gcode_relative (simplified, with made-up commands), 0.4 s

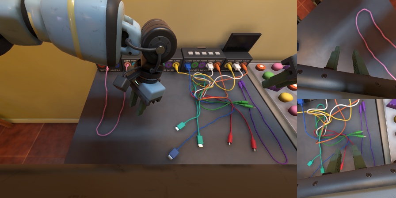R 416 -346 183, 34 1 -94, 1 -100 0, 27. L 390 39 99, -19 27 -94, 81 59 0, 30. Base. Head 0 55. Camera 193 0 430, 57 0 -82, 0 -100 0

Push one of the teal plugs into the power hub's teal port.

M100 (base) -0.1 -8.5 0.0
